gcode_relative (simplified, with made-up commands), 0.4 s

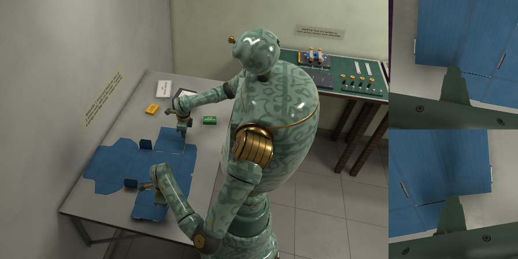R 359 -184 48, 1 0 -100, 5 -100 0, 0. L 338 222 49, 0 1 -100, 4 -100 -1, 0. Base. Camera 85 824 1145, 15 -69 -71, -98 -22 1

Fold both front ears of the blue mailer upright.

T1 G91 G1 X-30.2 Y-6.3 Z-28.1
T2 G91 G1 X-30.2 Y3.0 Z-27.6
